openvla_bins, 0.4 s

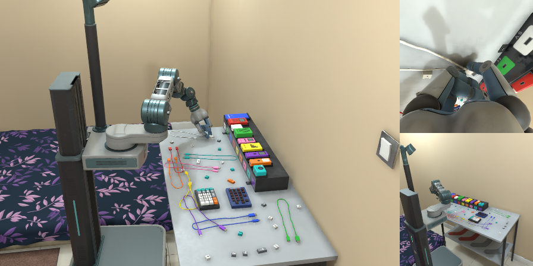R 48 6 2353, 46 87 19, 77 -28 -58, 0, tips 0 21 128, 15 0 161, 0 -19 96, -14 0 160. Base. Camera 1115, 2 -89 -46

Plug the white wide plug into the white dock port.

128 123 125 128 128 128 0 128 128 128 128 128 128 128 128 128 128 128 128 128 128 128
